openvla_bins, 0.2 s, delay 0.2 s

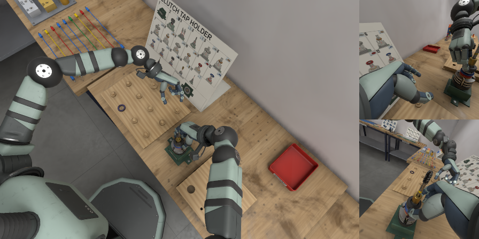R 0 75 736, -39 55 74, -50 -80 33, 19, tips 12 18 104, 13 62 105, 5 36 62, -8 34 55. L -24 -73 798, 12 92 38, -99 14 -3, 31, tips 13 -9 104, 13 -70 105, 6 -36 62, -8 -34 56. Base. Camera 847, -3 -38 -93

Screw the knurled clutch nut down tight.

128 129 127 130 161 209 4 128 130 127 128 126 127 128 128 127 128 128 127 128 128 128 128 128 128 99 128 128 128 128 128 128 128 128 128 128 128 128 128 128 128
